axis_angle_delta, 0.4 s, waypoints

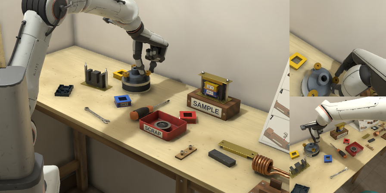R 644 -421 88, 0 0 -100, 62 -78 0, 12, tips 21 43 176, 22 90 179, 10 63 89, -15 61 80, -31 59 72. Base. Camera -1066 -262 799, 90 -8 -43, -8 -100 1

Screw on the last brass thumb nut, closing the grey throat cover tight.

position: -0.1 -0.1 0.1; rotation: 0.00 -0.02 1.00 21.2; gripper: 1.7; thumb: 0.0 -0.3 0.0; index: 0.0 0.4 0.0; middle: 0.0 -0.2 0.4; ring: 0.0 -0.1 0.3; little: 0.0 -0.2 0.3
base: 0.0 0.0 0.0
